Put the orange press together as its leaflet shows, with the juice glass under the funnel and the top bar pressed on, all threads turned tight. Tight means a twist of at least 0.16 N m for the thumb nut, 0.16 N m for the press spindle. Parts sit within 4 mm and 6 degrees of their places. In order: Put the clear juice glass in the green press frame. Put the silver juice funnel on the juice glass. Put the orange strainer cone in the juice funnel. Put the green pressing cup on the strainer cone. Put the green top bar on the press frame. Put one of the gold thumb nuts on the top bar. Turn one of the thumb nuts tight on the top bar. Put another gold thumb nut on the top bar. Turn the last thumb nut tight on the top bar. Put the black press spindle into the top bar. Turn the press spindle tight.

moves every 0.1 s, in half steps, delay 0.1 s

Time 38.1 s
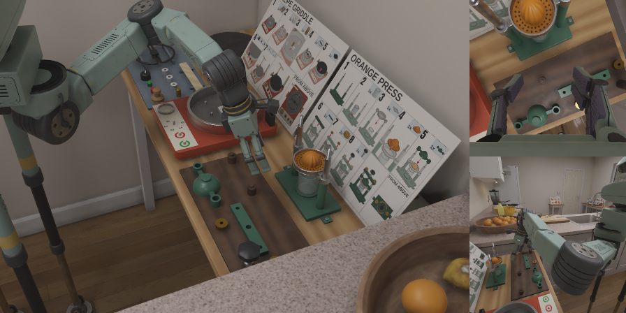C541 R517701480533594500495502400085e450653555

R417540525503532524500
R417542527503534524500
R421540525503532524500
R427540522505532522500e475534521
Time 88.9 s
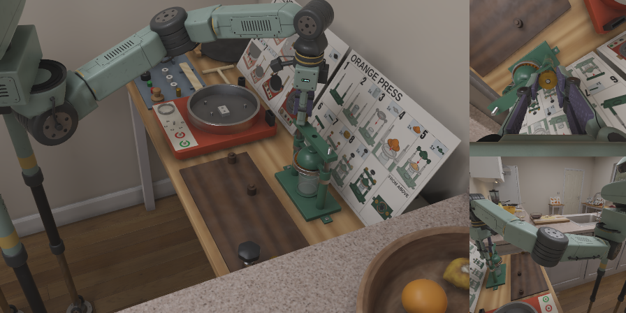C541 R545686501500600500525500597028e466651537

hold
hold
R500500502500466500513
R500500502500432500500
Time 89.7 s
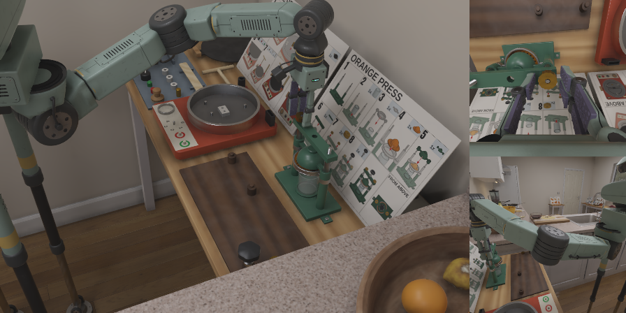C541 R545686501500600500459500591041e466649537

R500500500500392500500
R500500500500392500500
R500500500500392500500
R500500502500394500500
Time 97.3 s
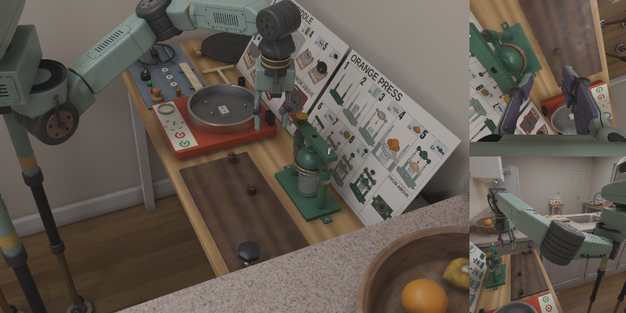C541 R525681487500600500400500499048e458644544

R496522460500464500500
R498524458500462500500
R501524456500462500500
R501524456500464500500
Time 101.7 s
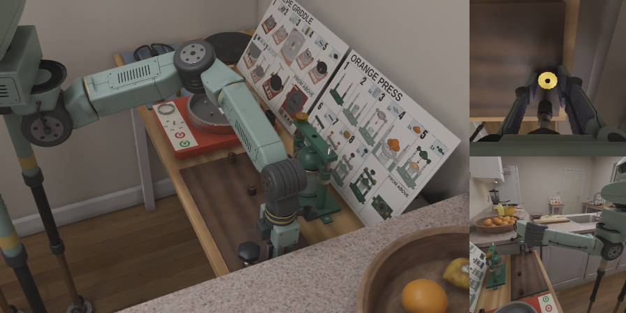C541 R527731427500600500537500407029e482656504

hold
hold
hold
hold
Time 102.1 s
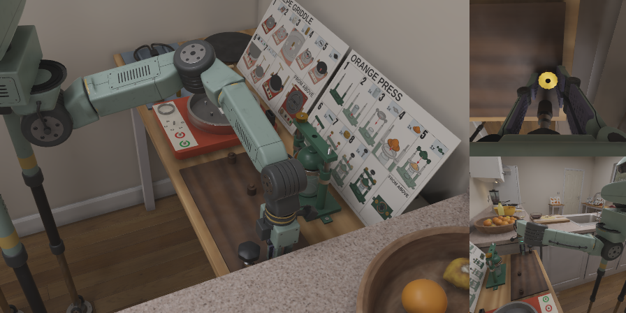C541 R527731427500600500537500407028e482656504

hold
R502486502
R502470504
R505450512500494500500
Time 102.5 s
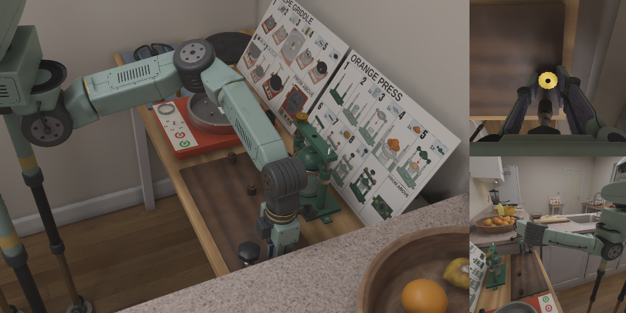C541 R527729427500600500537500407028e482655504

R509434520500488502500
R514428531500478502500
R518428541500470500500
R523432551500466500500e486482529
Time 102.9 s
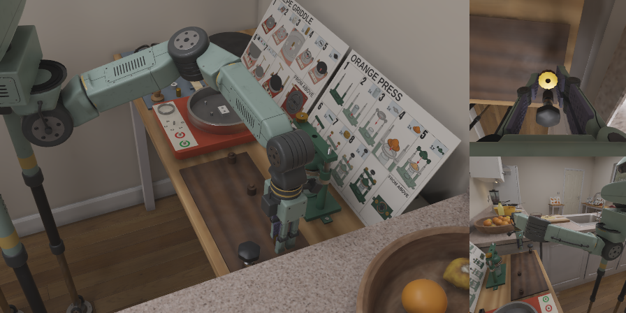C541 R529716432500600500548500412028e480649507

R523434555500464500500e490494531
R523438557500462500500e487486527
R525436557502460500500e485476519
R525438555502462502500e485478513
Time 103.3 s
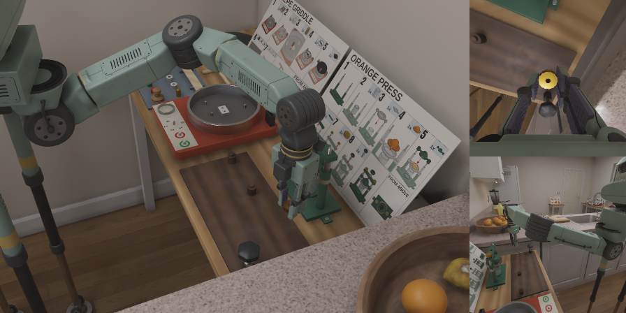C541 R534701444500600499570499429028e476645513

R525436557500462500500e493490512
R525436557500462500500e493494512
R527442555500464500500
R531446550502464500500
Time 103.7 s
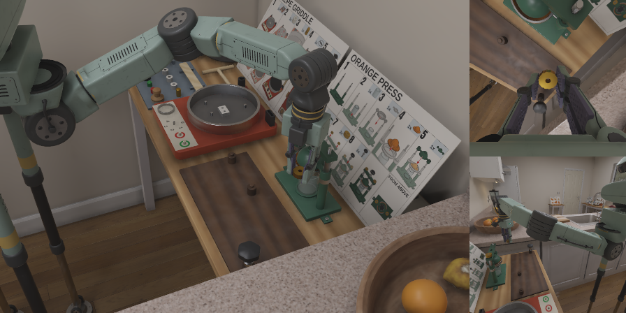C541 R540687457500600499588500452028e474642517

R537454548502462500500
R549466543502462500500
R556480539500464500500
R554498529500468500500
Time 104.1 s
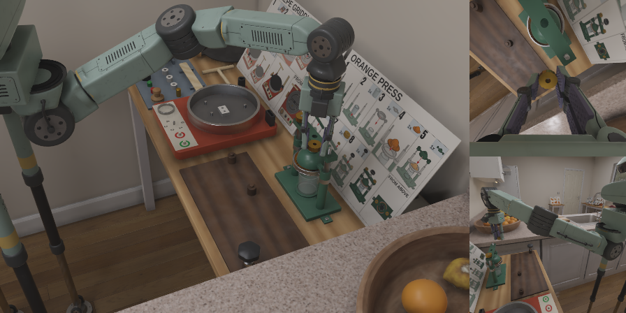C541 R549678467499600500598501478028e474639513

R545512521502474498500
R531516512502486498500
R516514505502494498500
R506508502
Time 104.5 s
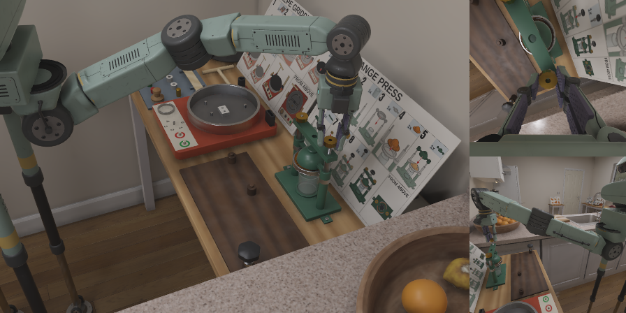C541 R557680471499600500600501493028e477641506

hold
hold
hold
R500504500
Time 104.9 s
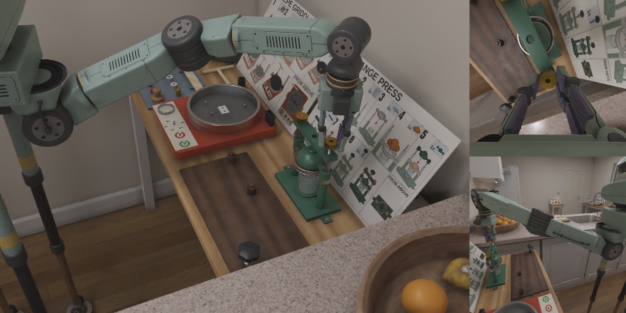C541 R558681471500600500600500494028e477642506

R500506500
R500508500
R500510500
R500510500
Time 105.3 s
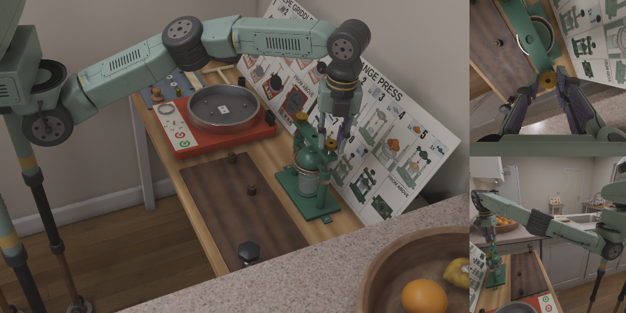C541 R558682471500600500600500494028e477642506

R500510500
R500510500
R500510500
R500500500
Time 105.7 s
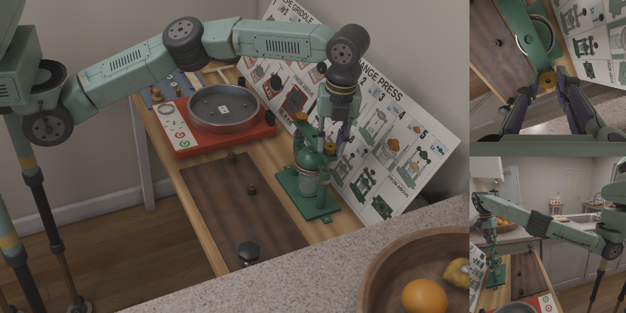C541 R557685471500600500600500494028e477643508

hold
hold
hold
hold
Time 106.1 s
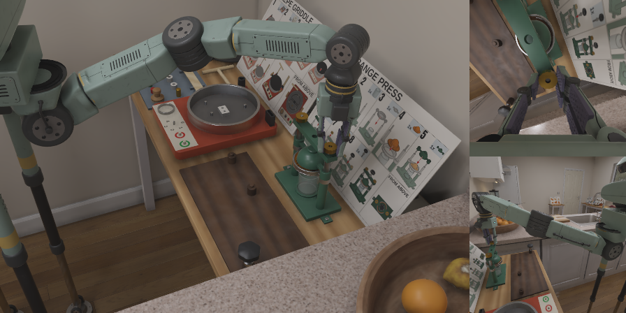C541 R557685471500600500600500494028e477643508

hold
R500500502500506500500
R500500502500532500500
R500500502500564500500
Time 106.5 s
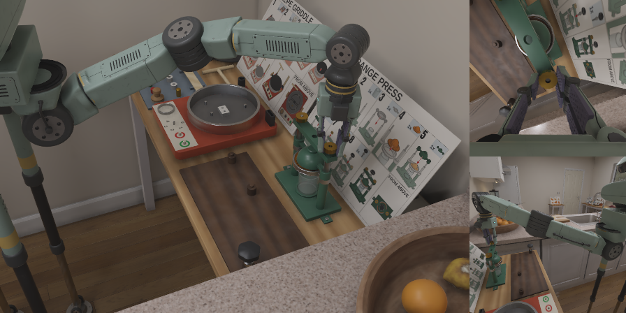C541 R557685471500600500599500489028e477643508

R500500500498588500500
R500500500498600500500
R500500500500604500500
R500500502500606500500
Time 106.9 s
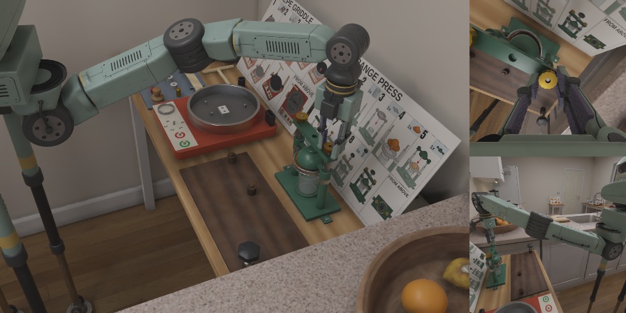C541 R557685471500600500571500430028e478644508

R500500502498604500500
R500500500500604500500
R500500500500604500500
R500500500498606500500
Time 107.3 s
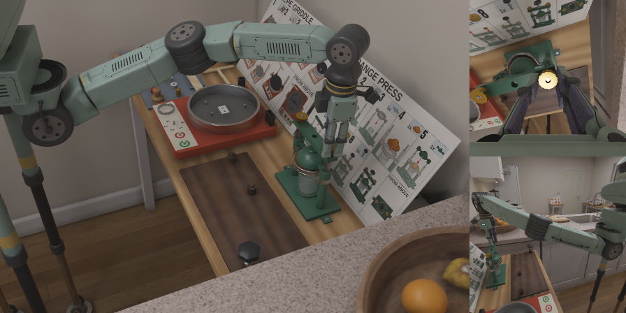C541 R557685471500600500501500400028e478646508

R500500500498604500500
R500500500498606500500
R500500500498606500500
R500500500498604500500
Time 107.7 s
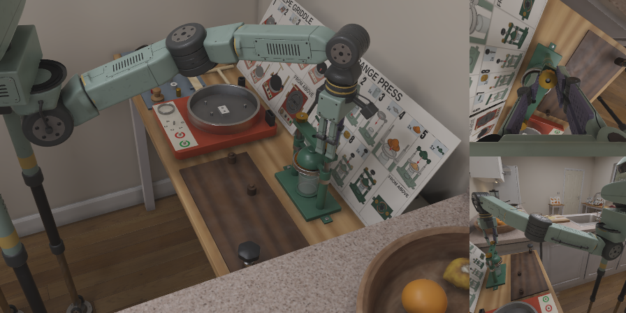C541 R558685471500600500430500428028e479647509

R500500500498608500500
R500500500498606500500
R500500500498606500500
R500500500500606500500
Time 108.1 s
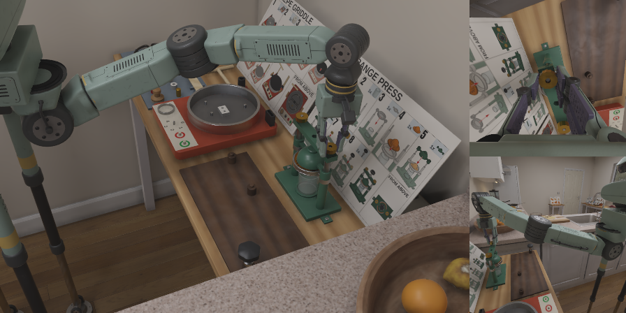C541 R558685471500600499400500500028e479648509

R500500500500604500500
R500500500500606500500
R500500500500604500500
R500500500500604500500
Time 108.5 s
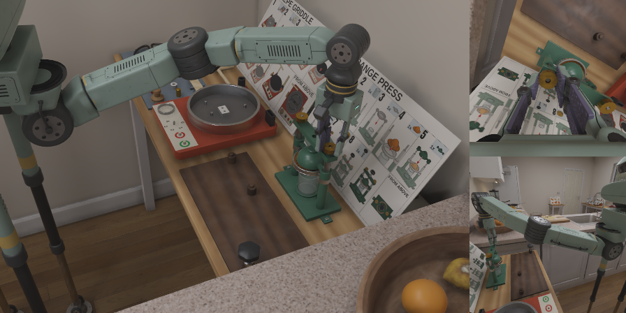C541 R558685471500600500430500571028e479649509

R500500500500604500500
R500500500500604500500
R500500500500594500500
R500500500500580500500
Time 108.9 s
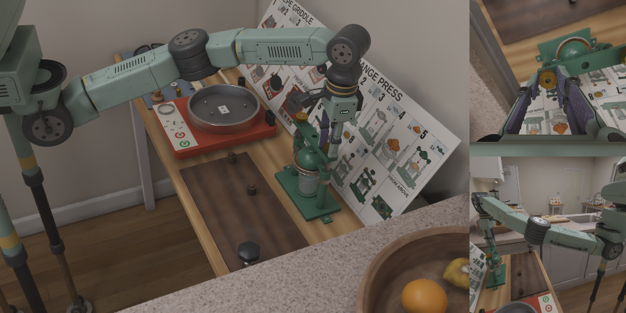C541 R558685471500600500499500600028e480650508

R500500502498546500500
R500500502498516500500
hold
hold
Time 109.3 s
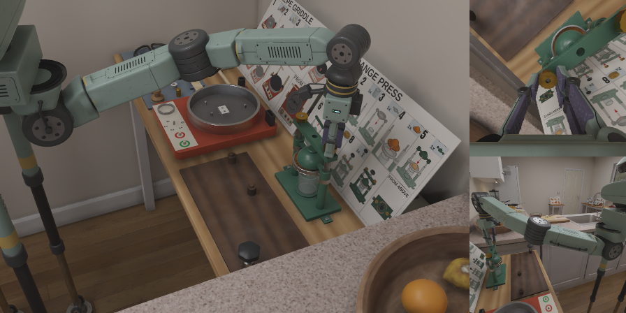C541 R558685471500600500528500596028e480650508

R500500502500466500513
R500500502500432500500
R500500502500410500500
R500500498500400500500
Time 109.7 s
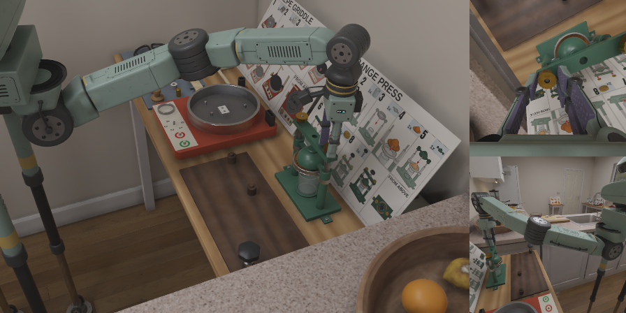C541 R558685471500600500495500600036e480650508

R500500498500394500500
R500500500500392500500
R500500502500394500500
R500500500500392500500
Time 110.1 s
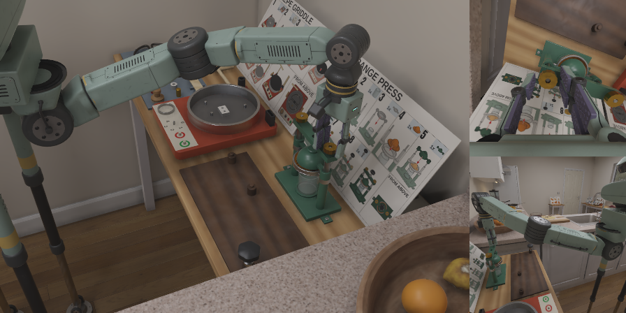C541 R558685471500600500426500568041e480649509

R500500500500392500500
R500500500500394500500
R500500500500394500500
R500500500500394502500
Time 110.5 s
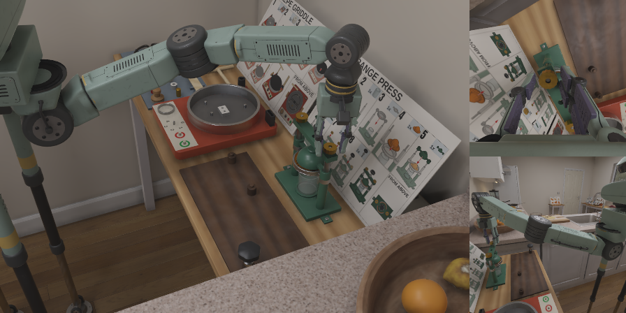C541 R558685471500600500400500494041e479648509

R500500500500396502500
R500500500502394500500
R500500500502394500500
R500498500500392500500
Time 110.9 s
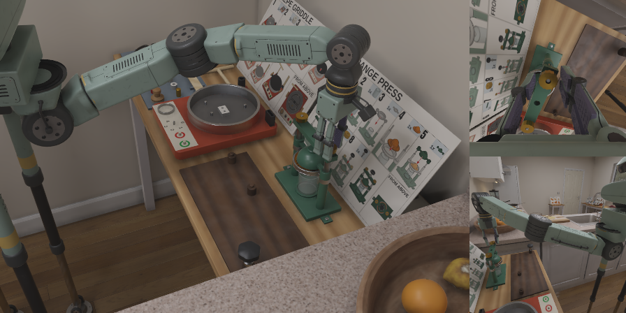C541 R558685471500600500434500425041e479647508

R500500500500392500500
R500500500500392500500
R500500500500394500500
R500500500500394500500
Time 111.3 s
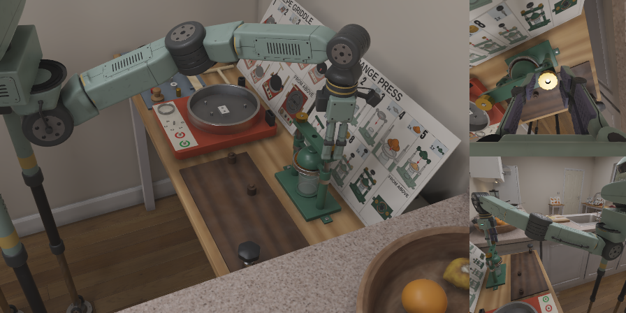C541 R558685471500600500509500400041e478646508

R500500500500394500500
R500500500500394500500
R500500500502394500500
R500500500502394500500
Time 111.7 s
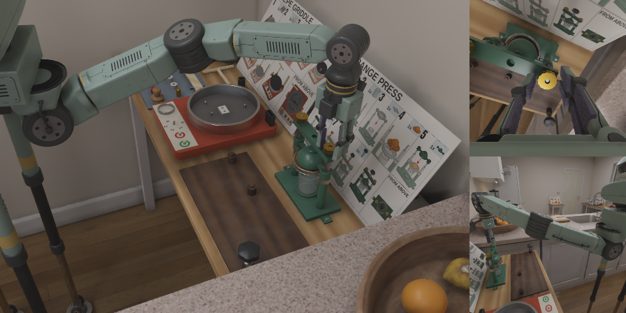C541 R558685471500600500577500436041e478645508

R500500500500392500500
R500500500500394500500
R500500500500394500500
R500500500500396500500
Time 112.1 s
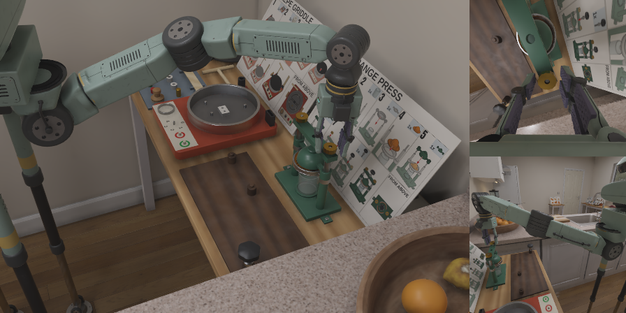C541 R558685471500600500599500511041e477643508

R500500500500404500500
R500500500500426500470
R500500500500486500500
R500500500498548500500
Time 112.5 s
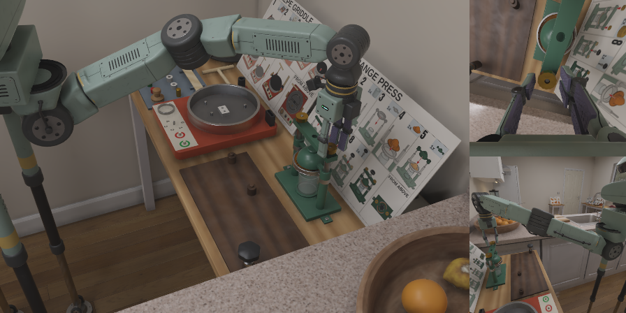C541 R558685471500600500576500565040e477642507

R500500500500588500500
R500500500500602500500
R502500502500604500500
R502500502500606500500
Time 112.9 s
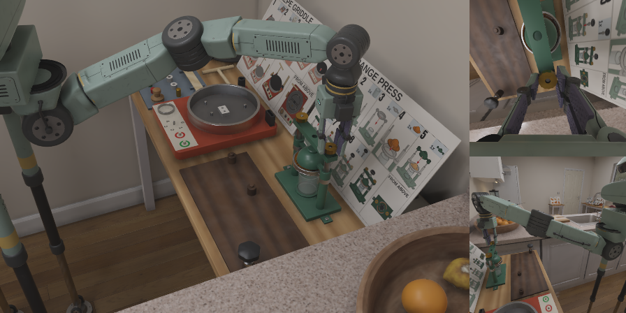C541 R558685471500600500600500506028e477643508

R502500502500606500500
R502500502498608500500
R502500502498608500500
R502500500500608498500
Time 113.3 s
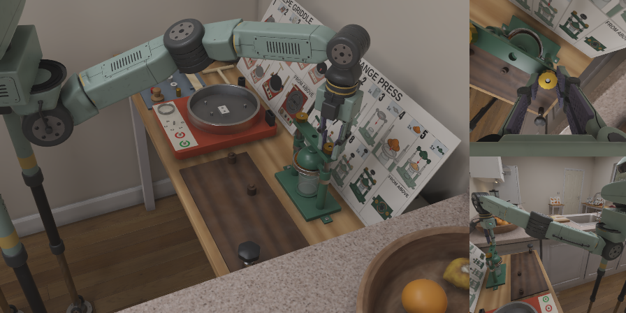C541 R557685471499600500574500433028e478644508

R502500500500608498500
R502500500498606498500
R502500500498606500500
R502500500500606500500
